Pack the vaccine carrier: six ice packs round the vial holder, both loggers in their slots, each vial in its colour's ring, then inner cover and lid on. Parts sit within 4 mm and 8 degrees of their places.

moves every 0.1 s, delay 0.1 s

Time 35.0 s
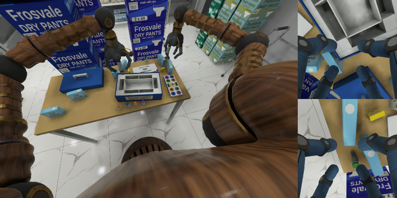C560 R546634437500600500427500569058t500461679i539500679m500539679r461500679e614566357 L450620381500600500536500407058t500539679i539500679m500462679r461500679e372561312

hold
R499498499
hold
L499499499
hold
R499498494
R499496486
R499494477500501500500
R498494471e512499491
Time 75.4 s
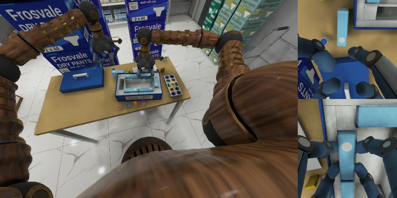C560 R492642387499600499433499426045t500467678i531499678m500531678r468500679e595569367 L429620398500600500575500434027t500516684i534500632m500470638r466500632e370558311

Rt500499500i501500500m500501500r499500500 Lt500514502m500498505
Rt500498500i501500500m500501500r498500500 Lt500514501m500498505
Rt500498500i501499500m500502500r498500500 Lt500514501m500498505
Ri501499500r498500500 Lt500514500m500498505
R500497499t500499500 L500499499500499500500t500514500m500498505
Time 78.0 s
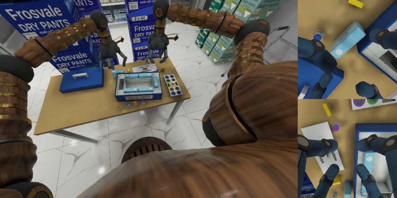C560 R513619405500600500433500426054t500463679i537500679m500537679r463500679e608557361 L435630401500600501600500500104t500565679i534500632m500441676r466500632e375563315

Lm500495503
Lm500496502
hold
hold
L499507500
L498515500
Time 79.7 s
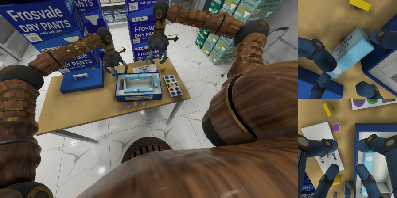C560 R513621405500600500433500426054t500463679i537500679m500537679r463500679e608557361 L434648402500600500600500500110t500565679i534500632m500435679r466500632e376573314

Lt500490500m500506500
hold
Lm500506500
Lt500494500m500506500
Lt500493499m500507500
Lt500491499m500508499
Lt500490498m500509499
Lt500489497
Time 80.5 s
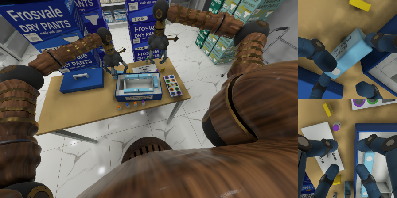C560 R513621405500600500433500426054t500463679i537500679m500537679r463500679e608557361 L434648402500600500600500500097t500555680i534500632m500438680r466500632e376573314

Lt500490496
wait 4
L499500499
hold
hold
R503503502500498500500t500503500i497500500m500498500r502500500 L499490499
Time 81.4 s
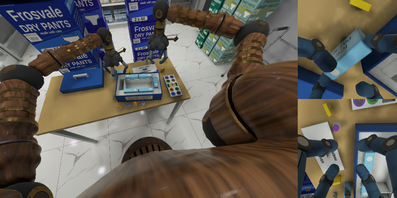C560 R513621405500600500433500426054t500463679i537500679m500537679r463500679e608557361 L434648402500600500600500500097t500554678i534500632m500437680r466500632e376573314

R508507507500496500500t500505500i495500500m500492500r508500500 L499479499
R514512512500493500500t500505500i495500500m500490500r510500500 L499466499e502482504
R518517515501489500500t500505500i495500500m500495500r505500500 L500456498500501500500e501476502
R521521517501487500500t500505500i495500500m500496500r504500500 L501453498500506500500e504478504
R523523518501487499500t500503499i496500499m500497499r504500499 L501459497499512499500e505481504
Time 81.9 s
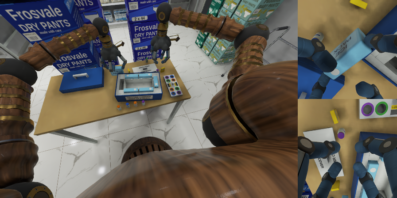C560 R519626410500600500442500418040t500469679i531500679m500529679r471500679e611561359 L434635402500600501600500499097t500553678i534500632m500437680r466500632e375565314

R520527517500488500500t500509495i486500493m500485493r515500493 L501468494498519498500e504486503
R516526515501488500500t500502499i497500499m500497499r503500499 L502473491498524498500e502489501
R511525509501489499500t500507498i491500496m500492496r508500496 L505479486498525499500e501493500
R507520505501492500500t500510495i486500493m500488493r512500493 L507483481498525499500e500496500
R503515500501496500500t500497502i505500503m500506503r493500503 L508489477498526498500e497500498
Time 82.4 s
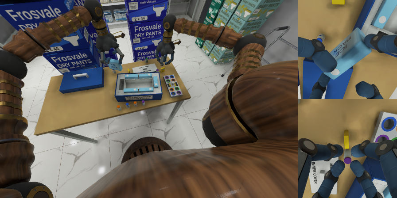C560 R529641420500600500463500407025t500477677i522500676m500520676r480500676e613568357 L436617398502600498593497462097t500553678i534500632m500437680r466500632e375557314

R501510499 L508494476498526498500e495502496
R499505499 L508498475498525498500e496504497
R499500499500500500500 L509500476498525498500e498505499
L510501476498526498500e498505499
L510502475498526498500
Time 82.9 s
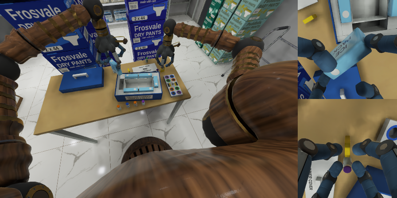C560 R530646420500600500467500406033t500474679i526500679m500526678r474500678e614571357 L441614385503600494563493422097t500553678i534500632m500437680r466500632e371557311

L509503475498525499500
L509503477498525499500
L508504479498522498500
L506505483498518498500e501506502
L504507489498512499500e502503502
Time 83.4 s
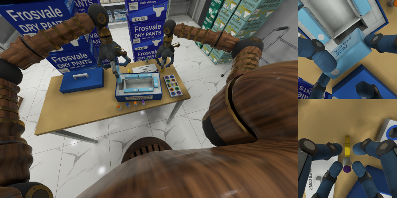C560 R530647420500600500467500406033t500474679i527500679m500526678r473500679e614571357 L446618372502599489515489402097t500553678i534500632m500437680r466500632e369562310

L502507494499507500500
L500504497
hold
hold
hold
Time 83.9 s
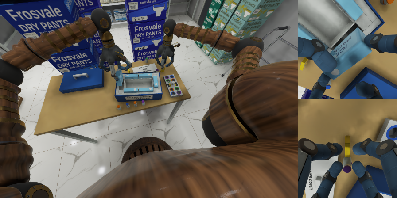C560 R530646420500600500467500406033t500474679i527500679m500526678r473500679e614571357 L447620370501599488506488401097t500553678i534500632m500437680r466500632e369562310

R499509499 L499505497500499500500
R499519499500501500500 L499512495500498500500
R499521499 L499513496
R500516499 L499510498500499500500
R500507498 L499507499
